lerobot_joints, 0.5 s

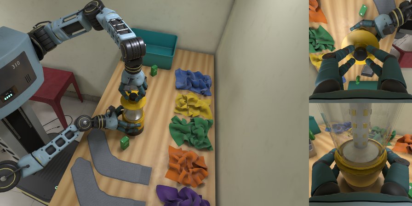R joints 47 12 -75 92 -5 -33 146, 540 168 75, 68 68 -26, 71 -71 0, 97, tips 19 -56 131, 19 58 131, -19 57 132, -19 -56 132. L joints 120 29 -111 74 116 -93 51, 543 170 232, 0 0 -100, -98 -19 0, 25, tips 19 20 131, 19 -21 131, -19 -21 131, -19 21 131. Torso joints 620. Base. Camera 796 -346 847, -19 63 -75, 92 38 8
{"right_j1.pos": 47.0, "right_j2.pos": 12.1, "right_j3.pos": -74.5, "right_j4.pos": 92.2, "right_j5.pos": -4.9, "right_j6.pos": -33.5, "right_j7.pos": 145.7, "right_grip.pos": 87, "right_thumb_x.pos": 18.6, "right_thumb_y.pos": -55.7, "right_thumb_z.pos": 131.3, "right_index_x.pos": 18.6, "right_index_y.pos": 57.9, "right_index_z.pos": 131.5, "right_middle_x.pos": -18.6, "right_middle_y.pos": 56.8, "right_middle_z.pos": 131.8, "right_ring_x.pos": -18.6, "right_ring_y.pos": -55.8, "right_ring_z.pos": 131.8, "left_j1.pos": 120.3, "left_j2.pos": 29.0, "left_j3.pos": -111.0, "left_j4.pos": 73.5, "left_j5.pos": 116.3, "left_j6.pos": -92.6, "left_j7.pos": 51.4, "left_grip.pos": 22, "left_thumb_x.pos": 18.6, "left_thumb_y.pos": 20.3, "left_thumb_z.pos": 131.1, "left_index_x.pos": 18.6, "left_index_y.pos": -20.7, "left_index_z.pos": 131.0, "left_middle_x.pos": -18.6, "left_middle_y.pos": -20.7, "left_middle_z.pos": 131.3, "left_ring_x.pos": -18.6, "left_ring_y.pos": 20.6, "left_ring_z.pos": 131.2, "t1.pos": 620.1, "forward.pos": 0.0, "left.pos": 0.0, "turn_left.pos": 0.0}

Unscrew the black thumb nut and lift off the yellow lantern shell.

{"right_j1.pos": 46.5, "right_j2.pos": 12.1, "right_j3.pos": -74.3, "right_j4.pos": 91.9, "right_j5.pos": -5.5, "right_j6.pos": -33.0, "right_j7.pos": 146.1, "right_grip.pos": 74, "right_thumb_x.pos": 18.6, "right_thumb_y.pos": -21.7, "right_thumb_z.pos": 131.3, "right_index_x.pos": 19.6, "right_index_y.pos": 9.9, "right_index_z.pos": 129.5, "right_middle_x.pos": -18.6, "right_middle_y.pos": 10.8, "right_middle_z.pos": 128.8, "right_ring_x.pos": -18.6, "right_ring_y.pos": -12.8, "right_ring_z.pos": 128.8, "left_j1.pos": 116.0, "left_j2.pos": 30.0, "left_j3.pos": -104.0, "left_j4.pos": 73.1, "left_j5.pos": 111.3, "left_j6.pos": -96.0, "left_j7.pos": -22.8, "left_grip.pos": 22, "left_thumb_x.pos": 18.2, "left_thumb_y.pos": 21.1, "left_thumb_z.pos": 131.4, "left_index_x.pos": 18.6, "left_index_y.pos": -20.4, "left_index_z.pos": 130.9, "left_middle_x.pos": -18.6, "left_middle_y.pos": -21.2, "left_middle_z.pos": 131.8, "left_ring_x.pos": -18.6, "left_ring_y.pos": 20.9, "left_ring_z.pos": 131.6, "t1.pos": 619.0, "forward.pos": 0.1, "left.pos": 0.0, "turn_left.pos": 0.0}
